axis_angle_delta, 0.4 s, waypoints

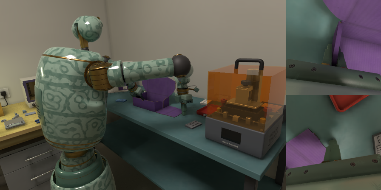R 580 -242 13, -2 -7 -100, -19 -98 7, 0. L 543 135 27, 59 9 -80, 15 -99 -1, 9. Base. Camera -165 -934 435, 53 80 -28, 82 -57 -7

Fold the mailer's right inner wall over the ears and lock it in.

right position: -0.2 1.5 0.1; rotation: 1.00 -0.01 -0.05 2.4; gripper: 0.0
left position: 0.1 0.0 -0.3; rotation: -0.10 -0.27 -0.96 0.4; gripper: 0.6
base: 0.0 0.0 0.0
